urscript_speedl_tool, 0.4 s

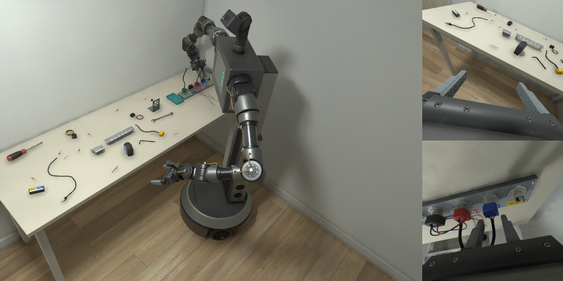R 98 1327 2166, 48 77 -43, 67 0 74, 37. L -114 1283 1112, -75 55 35, 41 -3 91, 110. Base. Camera 1404, 8 67 74, 99 -12 0

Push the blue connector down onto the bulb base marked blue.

speedl(in_tool([0.003, -0.001, 0.004, 0.00, -0.01, -0.01]), a=5) # right
rq_move(202) # right
speedl(in_tool([0.000, 0.000, 0.000, 0.00, 0.00, 0.00]), a=5) # left
rq_move(0) # left
set_base([0.000, 0.000, 0.000])
